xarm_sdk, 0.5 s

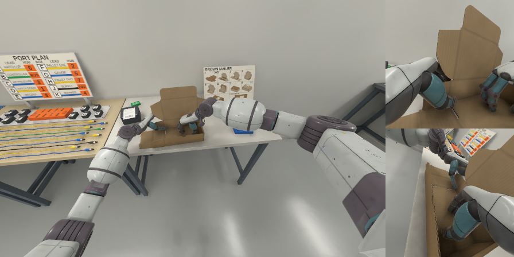R 745 -46 873, 0 0 -100, 50 87 0, 51, tips 22 22 153, 29 93 154, 6 93 154. L 832 104 890, 20 -78 -59, -91 8 -41, 37, tips 22 -29 153, 30 -87 154, 6 -87 154. Base. Head -7 45. Camera 174 -10 1483, 70 -9 -71, -12 -99 0
right.set_servo_cartesian([745.1, -46.2, 872.9, 180.0, 0.1, 150.3])
right.set_gripper_position(364)
right.move_thumb(22.0, 21.8, 153.1)
right.move_index(29.4, 92.9, 154.2)
right.move_middle(5.7, 93.4, 154.4)
left.set_servo_cartesian([831.7, 104.2, 890.3, -145.4, -43.7, -120.4])
left.set_gripper_position(266)
left.move_thumb(21.6, -29.4, 153.2)
left.move_index(29.9, -86.8, 154.4)
left.move_middle(5.9, -87.2, 154.4)
base.move(0.0, 0.0, 0.0)
head.move(-6.9, 45.0)

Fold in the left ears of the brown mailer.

right.set_servo_cartesian([744.5, -47.5, 863.9, 179.7, 0.1, 150.3])
right.set_gripper_position(298)
right.move_thumb(21.9, 27.7, 153.1)
right.move_index(29.4, 89.7, 154.6)
right.move_middle(5.7, 90.5, 154.2)
left.set_servo_cartesian([834.7, 104.8, 889.4, -145.4, -43.7, -120.3])
left.set_gripper_position(264)
left.move_thumb(20.9, -29.1, 153.1)
left.move_index(30.0, -87.0, 154.2)
left.move_middle(5.8, -86.6, 154.4)
base.move(0.0, -0.1, 0.0)
